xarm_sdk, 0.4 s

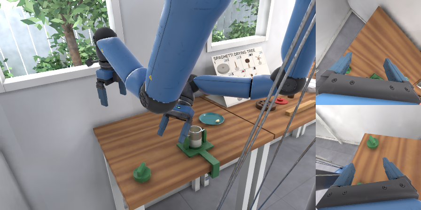R 358 77 103, -17 71 -68, 97 23 -1, 82. L 573 171 231, 10 -2 -99, 28 -96 5, 94. Camera -106 493 532, 71 -56 -43, -65 -76 -7
right.set_servo_cartesian([357.8, 76.8, 103.2, -179.4, -47.0, 102.6])
right.set_gripper_position(743)
left.set_servo_cartesian([572.6, 170.9, 231.1, 177.0, -5.3, 16.5])
left.set_gripper_position(850)

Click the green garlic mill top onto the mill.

right.set_servo_cartesian([362.9, 165.2, 85.4, -179.9, -47.9, 106.9])
left.set_servo_cartesian([572.6, 171.1, 231.1, 177.0, -5.3, 16.5])
